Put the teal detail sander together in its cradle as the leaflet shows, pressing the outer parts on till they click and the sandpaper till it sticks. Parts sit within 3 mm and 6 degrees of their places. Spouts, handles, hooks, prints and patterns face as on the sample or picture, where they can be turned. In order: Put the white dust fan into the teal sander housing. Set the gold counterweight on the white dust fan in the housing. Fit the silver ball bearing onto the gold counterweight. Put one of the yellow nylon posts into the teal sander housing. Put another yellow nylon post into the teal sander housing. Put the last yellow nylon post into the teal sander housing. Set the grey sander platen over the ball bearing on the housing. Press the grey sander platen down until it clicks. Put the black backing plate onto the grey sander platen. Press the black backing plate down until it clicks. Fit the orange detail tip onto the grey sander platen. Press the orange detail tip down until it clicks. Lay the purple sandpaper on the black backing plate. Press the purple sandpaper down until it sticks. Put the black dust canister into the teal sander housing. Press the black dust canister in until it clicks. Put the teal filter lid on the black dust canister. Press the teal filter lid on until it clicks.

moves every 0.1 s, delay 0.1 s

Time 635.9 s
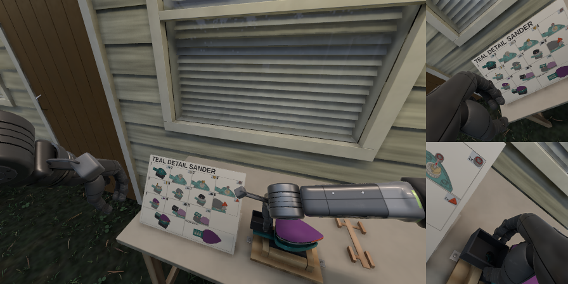C528 R548624343498600500535501594041t514518624i524573625m506574625r490543556l478542551e612554293 L448576319500600500483500401019t515470624i524437625m507436625r490459566l479461560e373549263

R500508499
R500507499
R500506499
R500506499
hold
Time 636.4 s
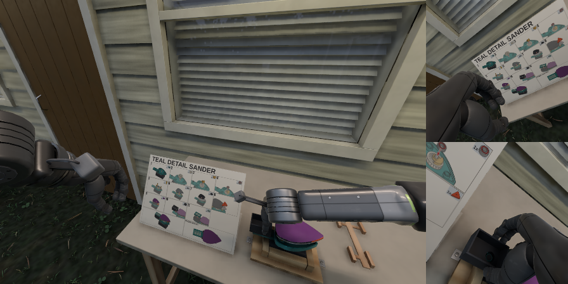C528 R547628343498600499535501594041t514518624i524573625m506574625r490543556l478542551e612556294 L448576319500600500483500401019t515470624i524437625m507436625r490459566l479461560e373549263

hold
hold
R500503499
R500507498
R501507498
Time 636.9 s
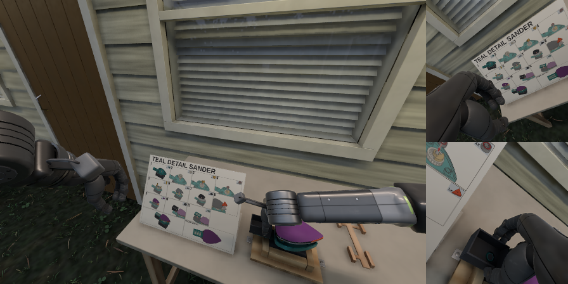C528 R547629343498600500535501594041t514518624i524573625m506574625r490543556l478542551e612557295 L448576319500600500483500401019t515470624i524437625m507436625r490459566l479461560e373549263

hold
hold
R501510498
R502514497
R503514496
R503513496498500499500
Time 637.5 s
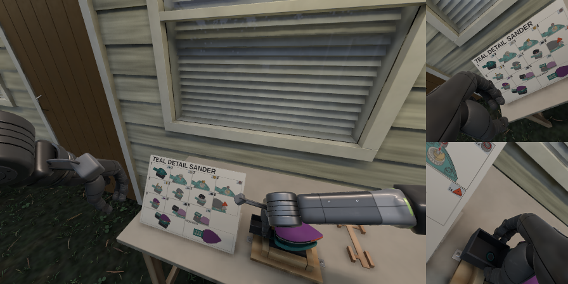C528 R548630344497600501535500594041t514518624i524573625m506574624r490543556l478542551e612558295 L448576319500600500483500401019t515470624i524437625m507436625r490459566l479461560e374549264

R503513497
hold
hold
R502510498
R501506498
R501503499e499497501
